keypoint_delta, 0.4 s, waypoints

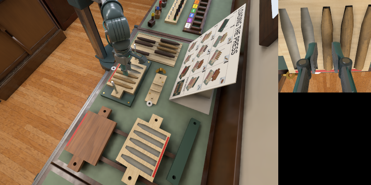R -83 508 384, 0 100 0, -39 0 -92, 23. Base. Camera 580, -4 89 45, 100 4 0

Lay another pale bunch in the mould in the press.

R623493612 B500500500
